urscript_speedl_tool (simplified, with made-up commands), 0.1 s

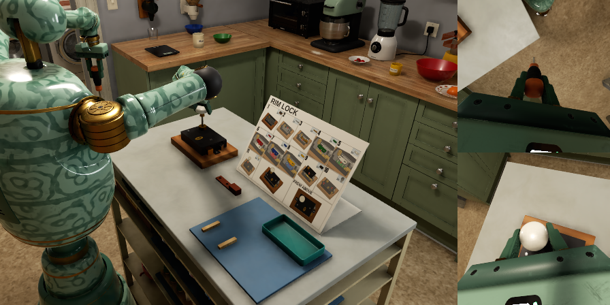R -101 647 1399, 23 82 53, 91 1 -42, 50. L -519 524 1455, 0 100 0, -99 0 15, 28. Base. Camera 797, 0 52 86, 100 0 0

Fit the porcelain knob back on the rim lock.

right: speedl(in_tool([-0.015, 0.000, 0.014, 0.00, 0.00, 0.00]), a=5)
right: rq_move(161)
left: speedl(in_tool([0.000, 0.000, 0.000, 0.00, 0.00, 0.00]), a=5)
left: rq_move(255)
set_base([0.000, 0.000, 0.00])
